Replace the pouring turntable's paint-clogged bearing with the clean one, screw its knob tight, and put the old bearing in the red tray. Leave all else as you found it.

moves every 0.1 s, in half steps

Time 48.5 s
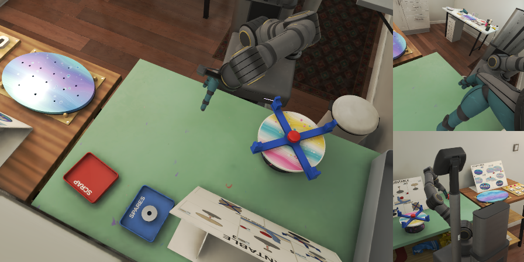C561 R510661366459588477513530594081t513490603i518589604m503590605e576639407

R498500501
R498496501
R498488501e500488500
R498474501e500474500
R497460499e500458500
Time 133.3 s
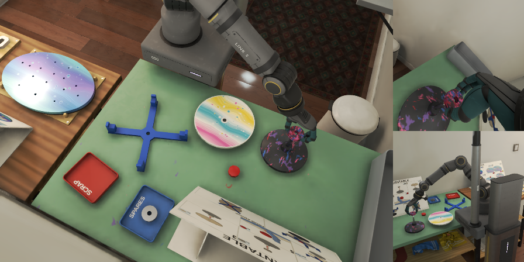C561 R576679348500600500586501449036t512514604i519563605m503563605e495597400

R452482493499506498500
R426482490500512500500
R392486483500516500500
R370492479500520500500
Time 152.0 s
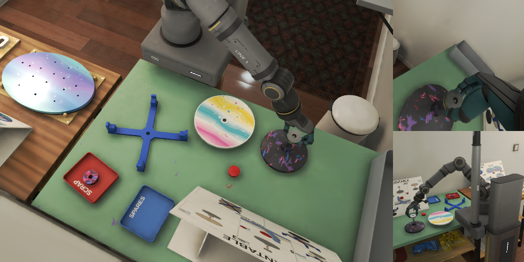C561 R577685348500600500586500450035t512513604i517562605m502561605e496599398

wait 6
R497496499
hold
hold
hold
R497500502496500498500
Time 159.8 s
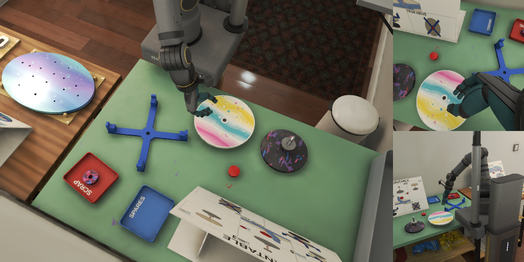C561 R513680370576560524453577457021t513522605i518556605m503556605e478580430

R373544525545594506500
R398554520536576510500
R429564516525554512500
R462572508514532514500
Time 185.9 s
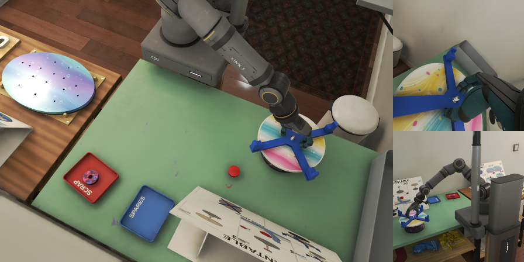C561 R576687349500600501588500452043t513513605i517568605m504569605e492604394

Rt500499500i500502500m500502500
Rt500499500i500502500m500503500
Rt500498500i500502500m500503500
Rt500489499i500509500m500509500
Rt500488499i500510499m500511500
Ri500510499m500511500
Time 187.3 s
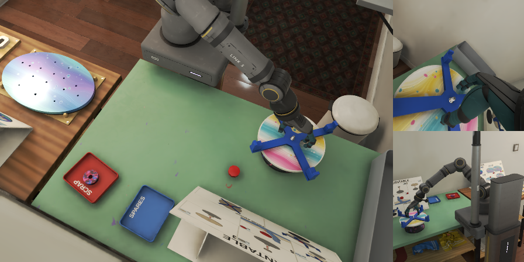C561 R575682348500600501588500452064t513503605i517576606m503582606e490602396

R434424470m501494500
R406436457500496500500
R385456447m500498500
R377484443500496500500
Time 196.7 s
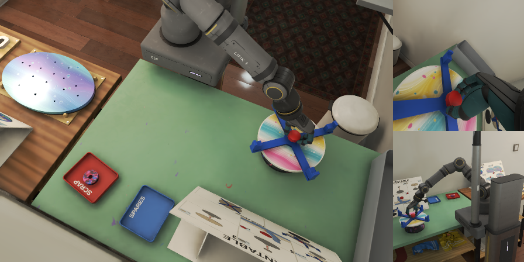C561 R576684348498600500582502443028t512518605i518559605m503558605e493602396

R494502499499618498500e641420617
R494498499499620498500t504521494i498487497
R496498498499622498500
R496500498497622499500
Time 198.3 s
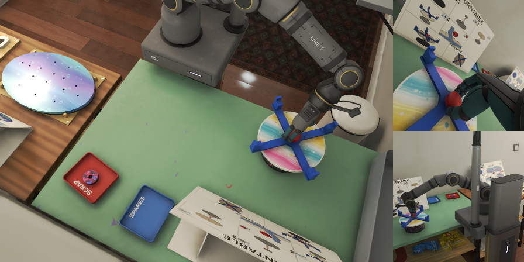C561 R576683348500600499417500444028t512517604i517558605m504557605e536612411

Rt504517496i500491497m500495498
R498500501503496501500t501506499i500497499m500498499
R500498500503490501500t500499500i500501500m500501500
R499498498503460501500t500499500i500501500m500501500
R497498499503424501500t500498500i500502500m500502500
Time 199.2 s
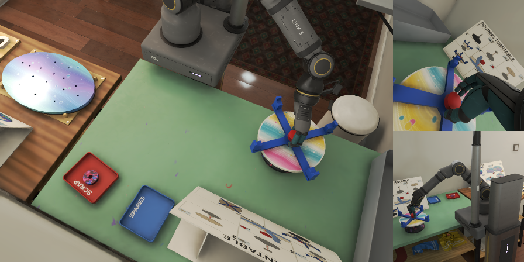C561 R576683348500600500485500401043t512510605i517566605m503566606e526596416

R498500501502376499500t501500500m500503500
R498500504503376501500
R497502502503378501500
R498502501502378499500e372532403
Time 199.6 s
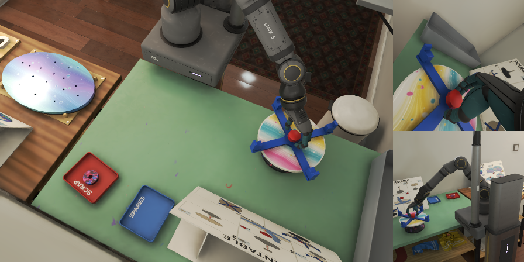C561 R576684349498600501555502417044t513511605i517567605m503567605e513591412

R501500497501378497500
R501492494501378494500
R499486491501378494500
R497486492501376494500
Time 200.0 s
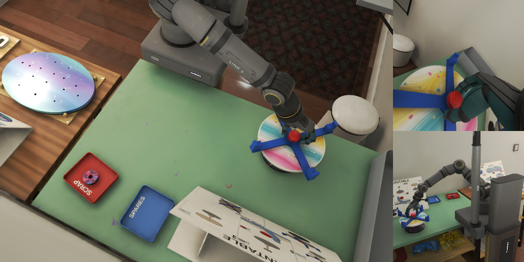C561 R576684348497600499597502474044t513511605i517567605m503567605e489607393

R496490493502376496500
R496496498502376496500
R497500499503378498500
R498502501504380499500
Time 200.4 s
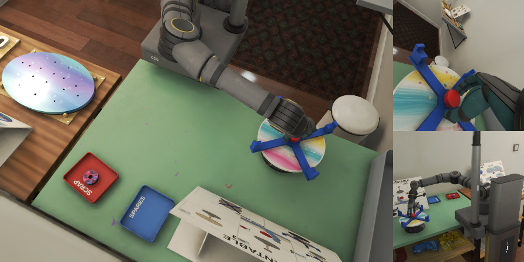C561 R576683347500600498589501546044t513511605i517567605m503567605e492629384

R499500503504408499500
R499500506503446501500
hold
hold
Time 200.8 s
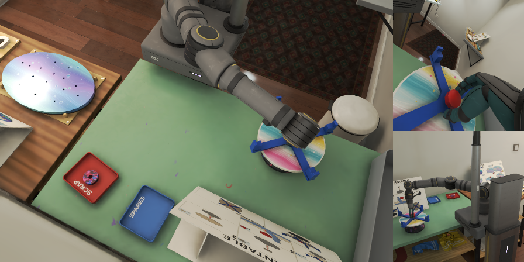C561 R576683348500600499569500572044t513511605i517567605m503567605e508635385

hold
Rt500502500i501499500m500498500
R497498502502502499500t500507500i501493500m500493500
R497498502502504499500t500511500i500490500m500495500
R497498502500508500500t500505500i500495500m500495500
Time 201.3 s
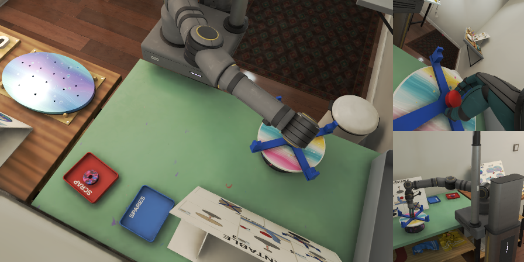C561 R576683348500600500570500571034t513516605i518563606m503562606e507635385

R497498499500524500500t500505500i500501500m500494500
R497500499500546500500t500505499i500495499m500498499e433486490
R497498499500576500500t501515496i499488497m500496498
R497498499500600500500t503523492i499482495m500493497
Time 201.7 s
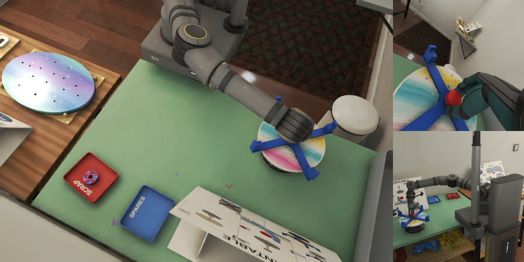C561 R576683348500600500581500558030t512519605i518562605m503560605e498632384

R496498501499614498500t504524492i499482495
R497498502501620497500t503524492i499481495m500492498
R498498504499620498500t503524492e483374550
R498500504500620500500
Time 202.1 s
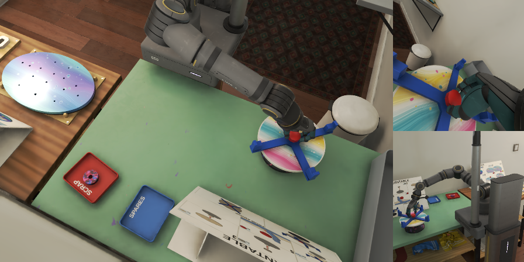C561 R576683348499600500599501487027t512520604i518560605m503558605e486616388

R498502504500618500500t504525492
R497502502500616500500
R497500502499616498500
R497496499499616498500
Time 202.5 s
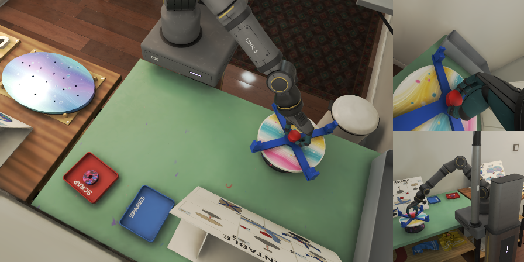C561 R576684348499600501568501426027t510520604i518560605m503559605e504594405

R497496499497618499500
R499496498497620499500t506524492i499482495
R500496500497622502500e576530519
R500498500497622502500
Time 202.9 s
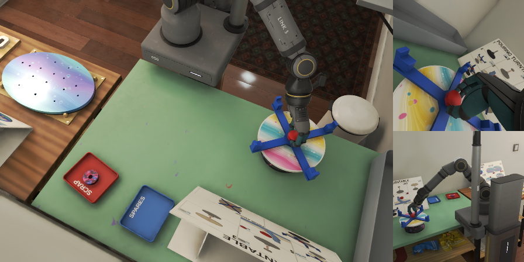C561 R576683348501600501512501401027t512519604i518560605m503558605e521593416

R500498500499622503500
R500498500498620501500t504524492i500484495m501495498
R500498500499608503500
R500498500499588503500t505524493i500486496m501496499
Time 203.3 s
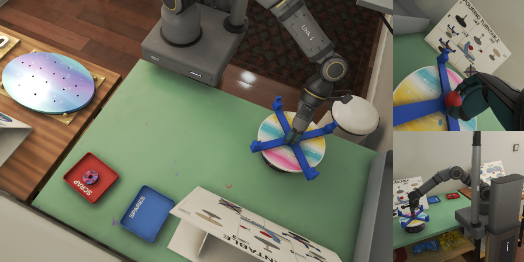C561 R576683348501600500438500422028t511518604i518559605m503557605e532604413

R500498500501558502500
hold
hold
hold
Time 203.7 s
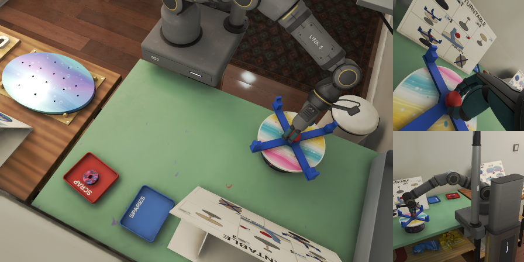C561 R576683348500600500420500440028t510518604i518559605m504558605e536611411

R499498498500498500500t506520495i499488497m500496499
R499498498500490500500t503508498i499495499m500498499
R499498498500458500500t500499500i500501500m500501500
R499498498501420502500t500499500
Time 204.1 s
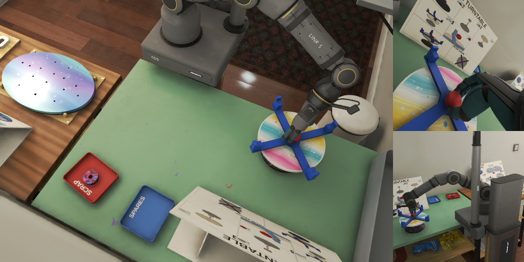C561 R576683348500600499422500438029t510517604i518559605m503558605e535609412

R499498498501392502500t500499500i501502500m500502500
R498498501501380502500t500499500i500502500m500503500
R497498502500376500500t499497500i500505500m500505500
R497500502502374499500t500495500i500506500m500507500
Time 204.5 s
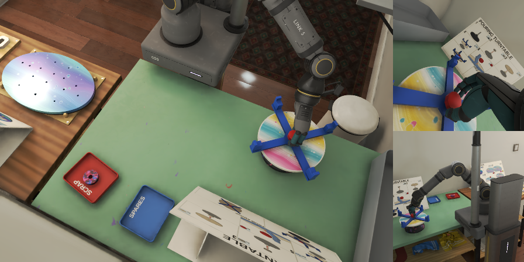C561 R576683348500600500472499404035t511514604i519562605m503561605e525596416

R497500502502374499500t501496500i500505500
R499502503503374501500t502498500
R498502501500378500500t502501500i499501500
R500502500500380500500t501501500
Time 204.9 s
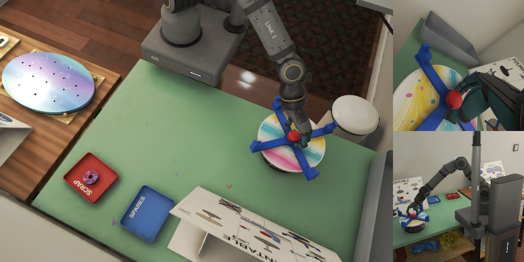C561 R576684349499600501553501415044t512510605i518567605m503567605e512591411

R501498497501382497500
R501490494502378496500
R499484491501376494500
R497486492501374494500
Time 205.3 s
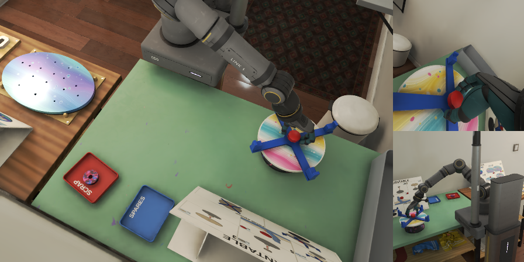C561 R576684349498600500595502470044t512511605i518567605m503567605e489609392

R497492495501374494500
R498498497503374498500
R500500500503380498500
R500500500503388501500
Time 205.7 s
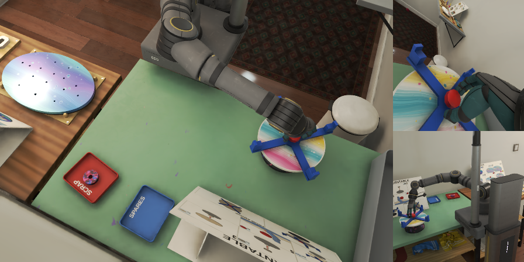C561 R576683347499600499590501543044t512511605i518567605m503567605e494630384

R498500504502410499500
R496500505503444501500
hold
R497498502
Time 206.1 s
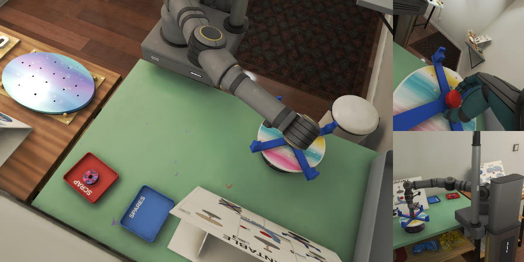C561 R576683348500600500566500575044t512511605i518567605m503567605e510636386

R498498501
R498498501500500500500
Rt500505500i500495500m500495500
Rt500511500i500489500m500490500
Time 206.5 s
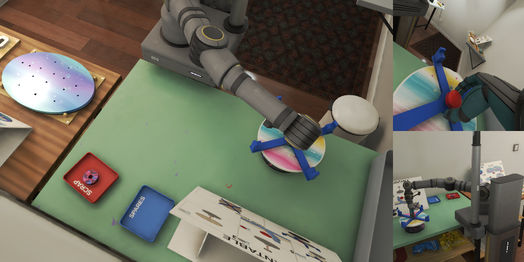C561 R576683348500600500566500575042t513512605i518566605m503566605e511636386

Rt500506500i500497500m500498500
R498498501498502501500t501514497i500492498m500497499
R497498499498512501500t502520494i500487496m500496498
R497498499500532500500t502523493i500484496m500493498e443492487
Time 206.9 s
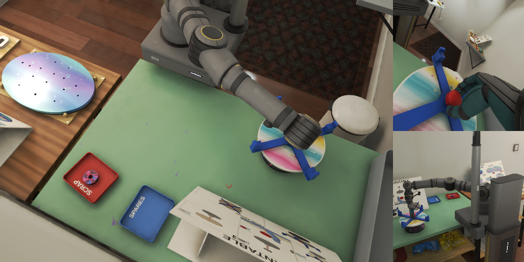C561 R576683348499600500567501574029t513520604i518562605m503561604e509635385

R498496501499560498500t502523493i499482496m500492498
R498496501499588498500i499482495m500492498
R498496501499608498500t503523492
R497496499502618499500
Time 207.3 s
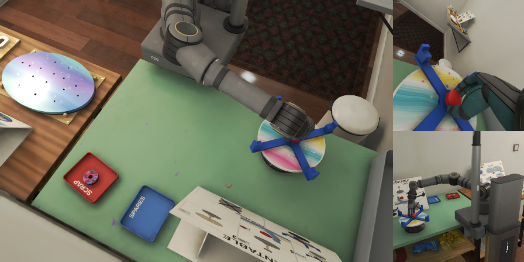C561 R576683348499600499593501538028t512520604i519561605m503559604e492629384

R498496501501622497500
R498498501499622498500e491370552
R498500504500622500500
R498502504500620500500t504525492i498484496
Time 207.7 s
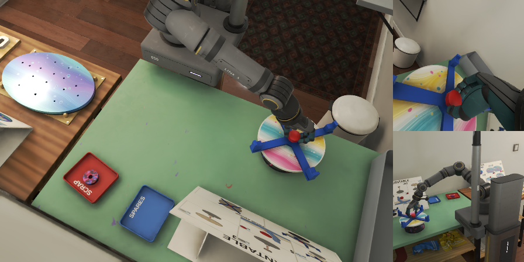C561 R576684348499600499597501475027t512519604i519560605m503559604e488608392

R497502502500620500500
R497498499499618498500
R497496499499620498500
R499496498497620499500
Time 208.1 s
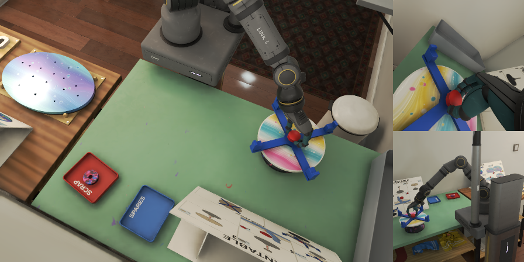C561 R576684348499600501550501414028t511520604i518561605m503559604e511591411

R499496498497622499500
R501496497497622502500
R499498498498622501500
R499498498499622503500
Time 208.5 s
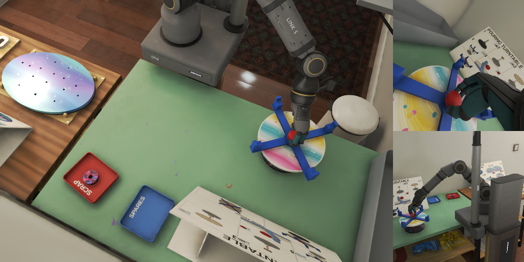C561 R576683348501600501490501401028t512519604i518560605m503558604e525595416

R499498498499616503500
R499498498499600503500t506525492m501495499
R498498501501576502500
R498498501501544502500
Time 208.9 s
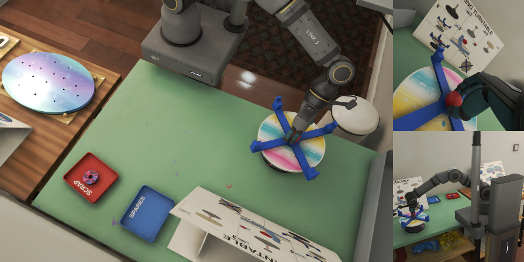C561 R576683348500600500431500428028t511519604i518560605m503558605e535607413

Rt506523492i499486496m500495498
Rt506523493m500496498
Rt505522493i499487496
Rt505524493i500486497
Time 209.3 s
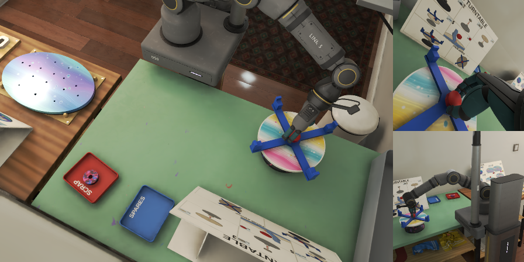C561 R576683348500600500422500437028t512519604i517560605m503558604e536610412

Rt503515496i500491498m500497499
R499498498500496500500t500502500i500498500m500499500
R499498498500480500500t500499500i499500500m500501500e487486499
R499498498500446500500t500499500i500501500m500502500
R497498499503410501500t501499500i500502500m500503500
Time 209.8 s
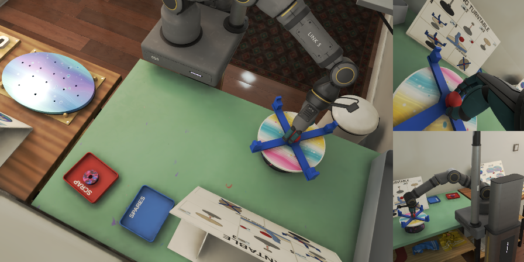C561 R576683348500600499429500429032t512516605i517561605m503560605e534607412

R496498501501388502500t501499500i500503500m500503500
R497500502501378502500t500494499i500507500m500506500
R497500502500376500500i500505500
R498502501502374499500i501503500
